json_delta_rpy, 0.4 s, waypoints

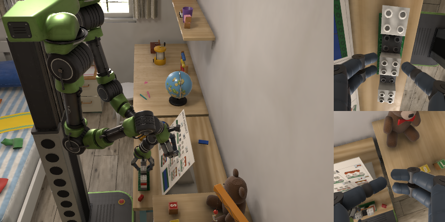R 455 -285 413, 50 -18 -85, -23 -97 7, 6, tips 0 -12 129, 12 11 130, -12 11 131. L 316 -73 90, 2 0 -100, -100 2 -2, 38, tips 0 28 145, 12 -27 146, -12 -27 146. Base. Camera 320 -1161 1305, 8 79 -61, 100 -9 2

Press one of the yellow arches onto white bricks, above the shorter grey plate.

{"right": {"position": {"x": 0.0, "y": 0.0, "z": -0.1}, "rotation": {"roll": -0.3, "pitch": -0.1, "yaw": 0.4}, "thumb": {"thumb_x": 0.0, "thumb_y": 0.1, "thumb_z": 0.3}, "index": {"index_x": 0.0, "index_y": 0.5, "index_z": 0.4}, "middle": {"middle_x": 0.0, "middle_y": 0.2, "middle_z": 0.1}}, "left": {"position": {"x": -0.2, "y": 0.2, "z": 9.1}, "rotation": {"roll": -0.1, "pitch": 0.3, "yaw": 0.5}, "grip": 0.35, "thumb": {"thumb_x": 0.0, "thumb_y": 2.7, "thumb_z": 1.0}, "index": {"index_x": 0.0, "index_y": -2.8, "index_z": 1.0}, "middle": {"middle_x": 0.0, "middle_y": -2.2, "middle_z": -0.1}}, "base": {"forward": 0.6, "left": 0.7, "turn_left": 0.0}}
